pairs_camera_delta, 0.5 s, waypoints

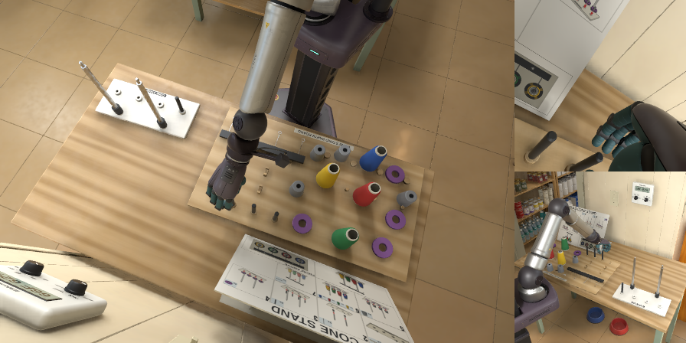R -67 70 798, -5 39 92, -48 80 -36, 28, tips 15 25 124, 21 68 126, 4 68 125, -12 68 122, -27 71 109. Base. Camera 871, 2 -34 -94

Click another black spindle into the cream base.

position x=-2 y=+14 z=+37 rotation rx=-0.1 ry=-0.1 rz=+0.1 grip=-14 thumb thumb_x=+0 thumb_y=+6 thumb_z=+0 index index_x=+0 index_y=-9 index_z=-1 middle middle_x=+0 middle_y=-7 middle_z=+0 ring ring_x=+0 ring_y=-11 ring_z=+0 little little_x=+0 little_y=-9 little_z=+0 | base forward=+0 left=+0 turn_left=+0.0
